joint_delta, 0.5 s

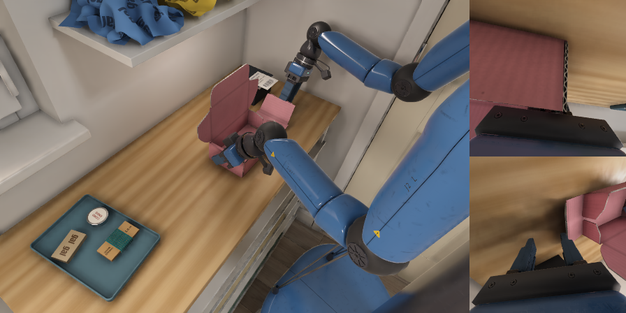R joints 8 18 77 25 -96 -14, 549 -190 57, 3 42 -91, -15 90 41, 50. L joints -17 -7 96 -22 -53 35, 519 149 26, 64 11 -76, -17 99 0, 14. Torso joints 738. Base. Camera 93 560 674, 45 -51 -73, -70 -71 6

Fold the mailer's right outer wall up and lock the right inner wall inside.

R485499445697507523501 L498498484481524522495 B500500500
